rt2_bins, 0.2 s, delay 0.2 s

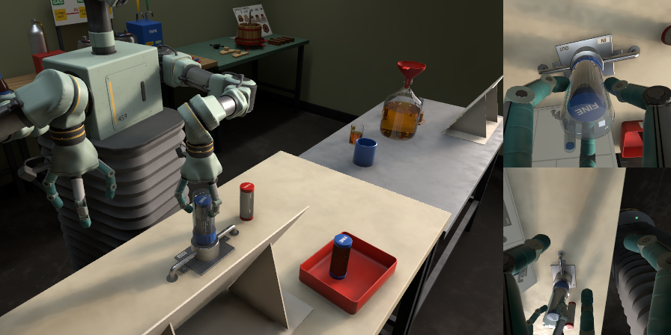R 314 -377 241, 0 0 -100, -77 64 0, 99, tips 0 -58 147, 50 29 146, -50 29 147. L 455 -157 153, 1 0 -100, -14 99 0, 48, tips 0 32 146, 29 -16 146, -28 -15 145. Base. Camera 935 -820 724, -41 77 -49, 88 48 2

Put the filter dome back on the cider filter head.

0 128 128 128 128 128 128 76 128 128 128 128 128 128 128 128 128 128 128 128 129 128 44 195 128 128 128 128 128 128 128 128 128 128 128 128
